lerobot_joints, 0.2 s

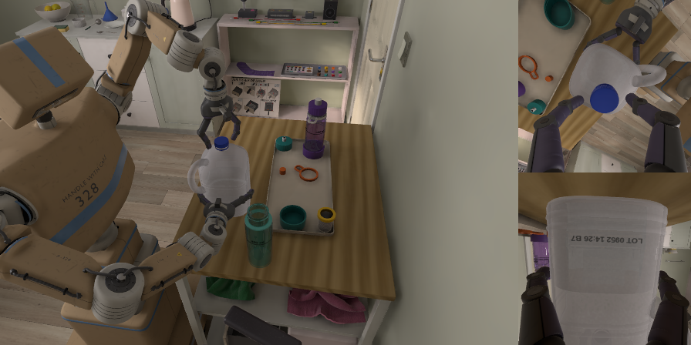R joints 75 11 -100 74 -4 28 -23, 413 141 86, -9 97 -21, -100 -9 0, 126, tips 0 -85 139, 0 83 141. L joints 152 6 -136 88 -58 59 -157, 409 177 261, 0 0 -100, -79 -62 0, 63, tips 0 40 146, 0 -40 147. Torso joints 393. Base. Camera 658 -609 847, -13 74 -66, 99 15 -3
{"right_j1.pos": 75.0, "right_j2.pos": 11.3, "right_j3.pos": -99.8, "right_j4.pos": 74.5, "right_j5.pos": -4.0, "right_j6.pos": 27.6, "right_j7.pos": -22.9, "right_grip.pos": 100, "right_thumb_x.pos": 0.0, "right_thumb_y.pos": -85.4, "right_thumb_z.pos": 139.4, "right_index_x.pos": 0.0, "right_index_y.pos": 83.3, "right_index_z.pos": 141.3, "left_j1.pos": 152.2, "left_j2.pos": 6.2, "left_j3.pos": -135.7, "left_j4.pos": 88.1, "left_j5.pos": -57.7, "left_j6.pos": 59.4, "left_j7.pos": -157.3, "left_grip.pos": 50, "left_thumb_x.pos": 0.0, "left_thumb_y.pos": 40.1, "left_thumb_z.pos": 146.3, "left_index_x.pos": 0.0, "left_index_y.pos": -39.6, "left_index_z.pos": 146.6, "t1.pos": 392.6, "forward.pos": 0.0, "left.pos": 0.0, "turn_left.pos": 0.0}

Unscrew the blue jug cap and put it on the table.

{"right_j1.pos": 74.9, "right_j2.pos": 11.1, "right_j3.pos": -99.8, "right_j4.pos": 74.4, "right_j5.pos": -4.0, "right_j6.pos": 27.3, "right_j7.pos": -22.9, "right_grip.pos": 100, "right_thumb_x.pos": 0.0, "right_thumb_y.pos": -81.8, "right_thumb_z.pos": 141.8, "right_index_x.pos": 0.0, "right_index_y.pos": 77.4, "right_index_z.pos": 144.8, "left_j1.pos": 152.2, "left_j2.pos": 6.4, "left_j3.pos": -135.6, "left_j4.pos": 88.2, "left_j5.pos": -57.7, "left_j6.pos": 59.2, "left_j7.pos": -157.2, "left_grip.pos": 50, "left_thumb_x.pos": 0.0, "left_thumb_y.pos": 40.4, "left_thumb_z.pos": 146.3, "left_index_x.pos": 0.0, "left_index_y.pos": -39.7, "left_index_z.pos": 147.2, "t1.pos": 392.6, "forward.pos": 0.0, "left.pos": -0.1, "turn_left.pos": 0.0}
